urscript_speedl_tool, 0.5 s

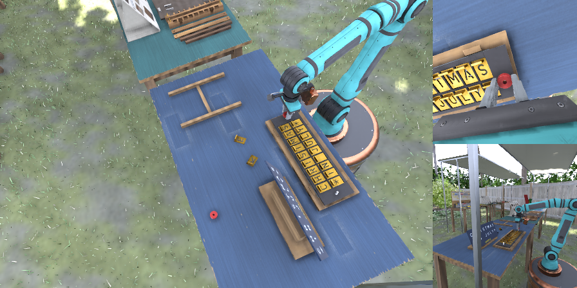R 218 1005 701, 0 100 0, -30 0 95, 28. Base. Camera 1918, -9 87 49, 99 10 0

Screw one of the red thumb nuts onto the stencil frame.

speedl(in_tool([0.000, 0.001, 0.018, 0.00, 0.00, 0.00]), a=5)
rq_move(212)
set_base([0.000, 0.000, 0.000])
